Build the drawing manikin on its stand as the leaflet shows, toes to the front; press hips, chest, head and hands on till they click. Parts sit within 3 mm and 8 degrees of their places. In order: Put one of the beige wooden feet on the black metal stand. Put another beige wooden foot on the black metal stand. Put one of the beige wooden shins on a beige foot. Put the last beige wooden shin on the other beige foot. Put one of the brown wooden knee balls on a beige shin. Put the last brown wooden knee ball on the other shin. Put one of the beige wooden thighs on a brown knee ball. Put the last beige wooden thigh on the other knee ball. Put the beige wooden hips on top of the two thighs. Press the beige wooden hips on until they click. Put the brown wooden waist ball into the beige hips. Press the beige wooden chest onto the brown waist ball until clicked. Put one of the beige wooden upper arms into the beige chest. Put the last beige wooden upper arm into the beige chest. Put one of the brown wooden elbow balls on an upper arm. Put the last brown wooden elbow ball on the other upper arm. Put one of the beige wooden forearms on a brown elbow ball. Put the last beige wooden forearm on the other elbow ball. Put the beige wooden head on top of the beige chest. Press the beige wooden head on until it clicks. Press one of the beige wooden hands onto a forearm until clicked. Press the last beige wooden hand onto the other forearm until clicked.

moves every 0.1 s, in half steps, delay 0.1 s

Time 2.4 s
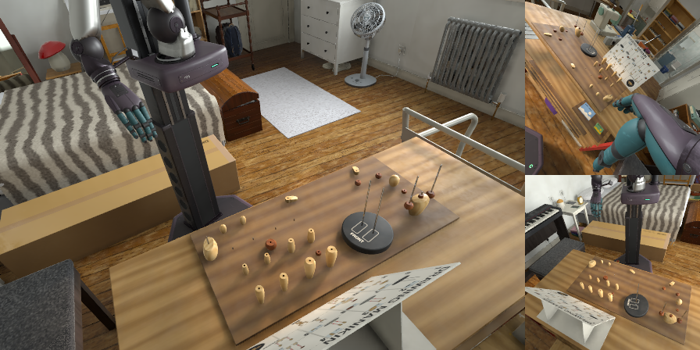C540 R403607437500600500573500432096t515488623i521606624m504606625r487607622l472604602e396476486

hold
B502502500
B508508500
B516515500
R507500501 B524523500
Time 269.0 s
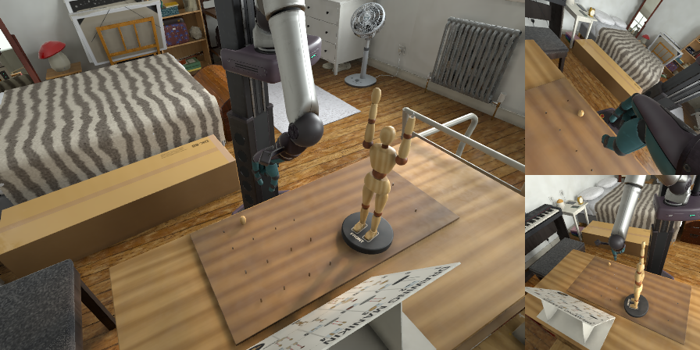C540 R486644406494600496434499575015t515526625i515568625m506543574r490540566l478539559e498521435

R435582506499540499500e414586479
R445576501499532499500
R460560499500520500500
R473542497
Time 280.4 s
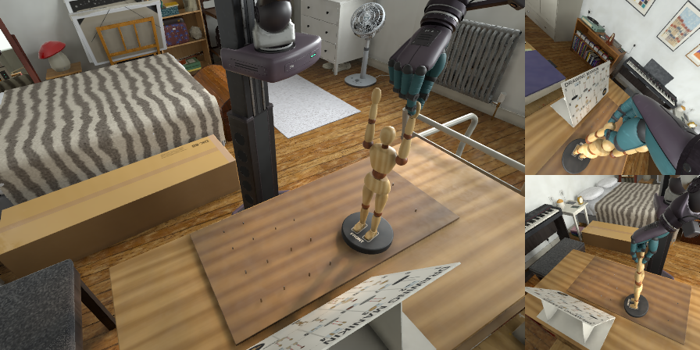C540 R565574379501600492423496437000t515537624i516559625m507545563r490543556l478542551e520493456

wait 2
R497508500t503528487i505472487
R497498500t501508497i502491497
R497498500t500499500i500501500
R494496503t500497500i499503500
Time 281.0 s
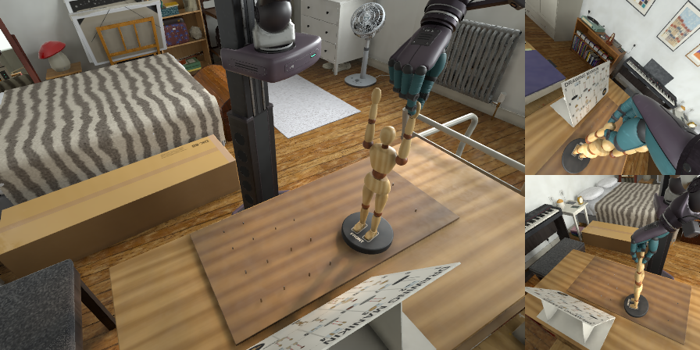C540 R565574379501600492423496437002t515535624i516559625m507545563r490543556l478542551e520493456

R488484513503500497500t500495500i499505500m500500501
R477468525504500496500t500481500i499519500m500500502r500500503l500499501
R467448540504500496500t500473500i499524500m500499507r500498506l501498505
R457436550503500497500t500480500i500518500r500496505l501498504
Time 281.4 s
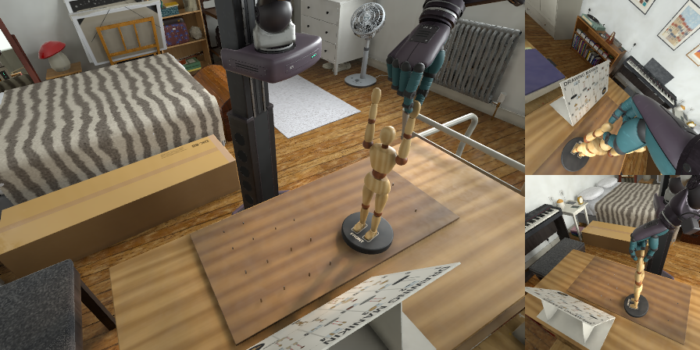C540 R563571381503600494423498437021t515523624i515573626m507545564r490543558l478541551e517489460

R453428558m499500506r500498505l501499506
R453428558t500498500m499500505r500499505
R459436552r500501503l500500504
R468450541r500500502
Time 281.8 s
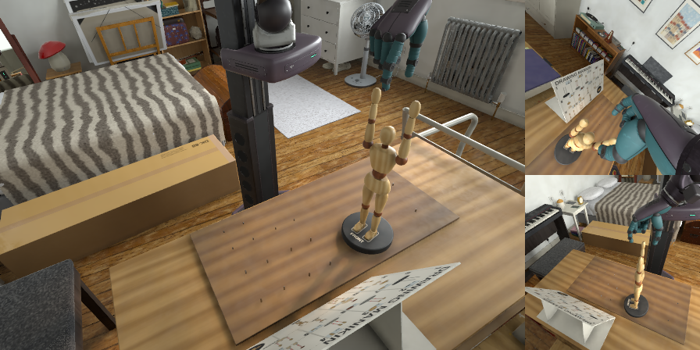C540 R556559390504600494423499437042t515508624i515585625m506544572r490540565l479539558e510481471

R480468525m500500501
hold
hold
hold
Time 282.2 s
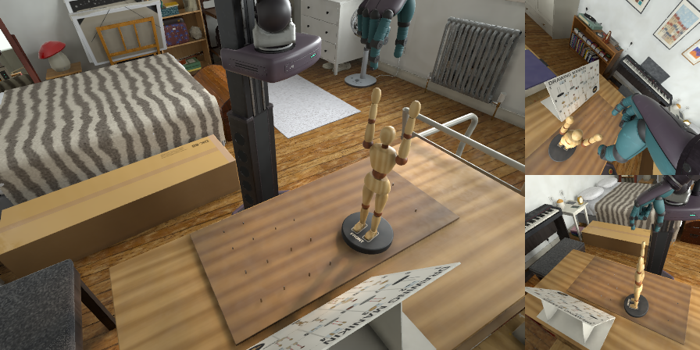C540 R553554394504600495423500437042t515508624i515585625m506544574r490540566l478539560e508478475

hold
hold
R497500503
hold
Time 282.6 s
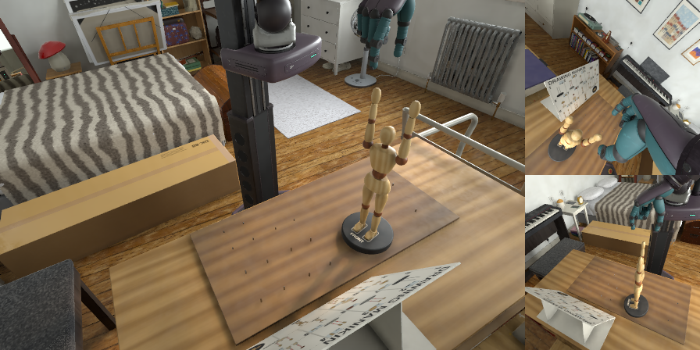C540 R553554394504600495422500437042t515508624i515585625m506544574r490540566l478539560e508478475

hold
hold
hold
hold
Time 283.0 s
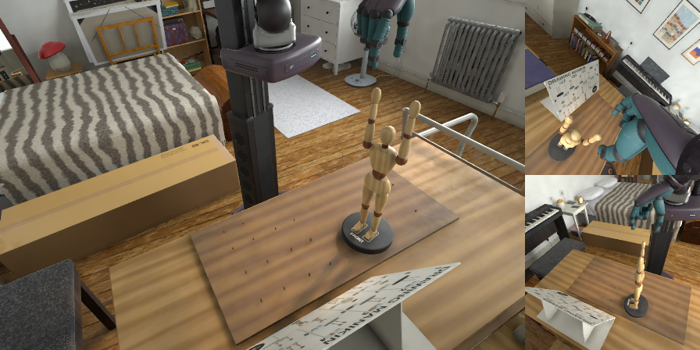C540 R553554394504600495422500437042t515508624i515585625m506544574r490540566l478539560e508478475

done
